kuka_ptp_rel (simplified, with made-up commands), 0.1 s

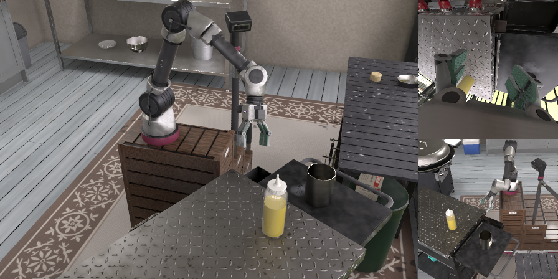R joints -80 14 113 -35 48 58, 514 418 1075, 45 9 -89, -65 72 -26, 90. Camera 1775 657 1948, -79 -26 -56, -30 95 -2

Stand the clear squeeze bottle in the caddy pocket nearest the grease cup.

PTP_REL {A1 1.62, A2 -0.64, A3 -0.43, A4 0.65, A5 -2.06, A6 6.94}
GRIP(98.0)
